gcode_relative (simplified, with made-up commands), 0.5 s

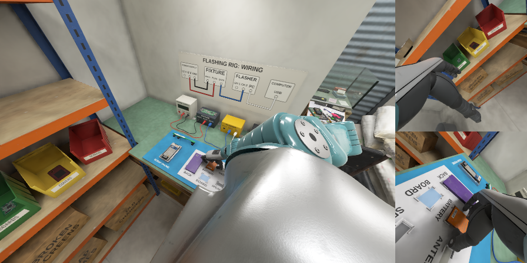R 224 -446 16, 0 0 -100, 100 1 0, 32, tips 15 14 109, 16 79 109, 6 43 74. L 455 150 250, 0 0 -100, -100 0 0, 96, tips 15 12 123, 21 -106 124, 4 -106 125. Base. Head -59 43. Camera 87 -71 644, 37 -62 -69, -86 -52 0

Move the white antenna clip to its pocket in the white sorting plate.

T1 G91 G1 X31.7 Y0.0 Z26.0 A0.0 B0.0 C0.0 S32.5
